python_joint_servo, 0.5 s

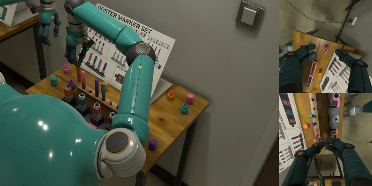R joints 134 15 -68 67 99 -100 -87, 452 163 217, 1 1 -100, -99 17 -1, 3, tips 0 -11 145, 12 7 146, -12 11 147. L joints 133 84 -102 83 -71 86 28, 566 384 172, 0 0 -100, 100 8 0, 51, tips 0 35 145, 12 -33 147, -12 -34 147. Torso joints 358. Base. Camera -436 -502 1069, 67 30 -67, 47 -88 7
right.servo_j([2.344, 0.259, -1.183, 1.175, 1.735, -1.748, -1.513])
right.gripper.move(0.003)
right.move_thumb(0.000, -0.011, 0.145)
right.move_index(0.012, 0.007, 0.146)
right.move_middle(-0.012, 0.011, 0.147)
left.servo_j([2.318, 1.468, -1.783, 1.446, -1.235, 1.507, 0.494])
left.gripper.move(0.051)
left.move_thumb(0.000, 0.035, 0.145)
left.move_index(0.012, -0.033, 0.147)
left.move_middle(-0.012, -0.034, 0.147)
torso.move(0.358)
base.move(0.000, 0.000, 0.000)

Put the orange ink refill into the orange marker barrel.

right.servo_j([2.390, 0.200, -1.178, 1.198, 1.774, -1.741, -1.413])
right.gripper.move(0.000)
right.move_thumb(0.000, 0.001, 0.140)
right.move_index(0.012, -0.001, 0.142)
right.move_middle(-0.012, 0.000, 0.142)
left.servo_j([2.325, 1.470, -1.781, 1.446, -1.235, 1.513, 0.494])
left.move_thumb(0.000, 0.034, 0.145)
left.move_index(0.012, -0.034, 0.147)
torso.move(0.356)
